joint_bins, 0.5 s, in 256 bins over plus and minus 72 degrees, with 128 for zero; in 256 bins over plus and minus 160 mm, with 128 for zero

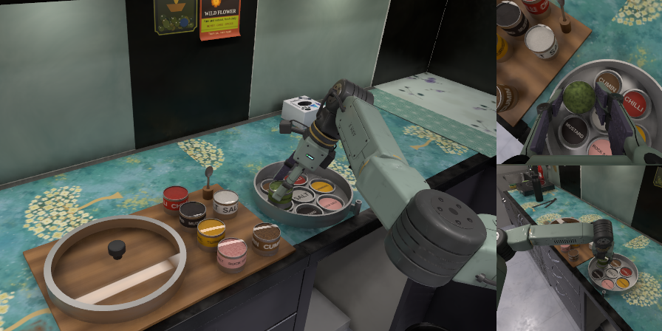R joints -58 104 84 100 99 86 -74, 815 111 899, 37 22 -90, 50 -86 0, 53. Torso joints 579. Camera 310 769 1440, 59 -63 -51, -70 -71 7

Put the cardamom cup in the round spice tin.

128 127 129 129 129 127 127 96 128
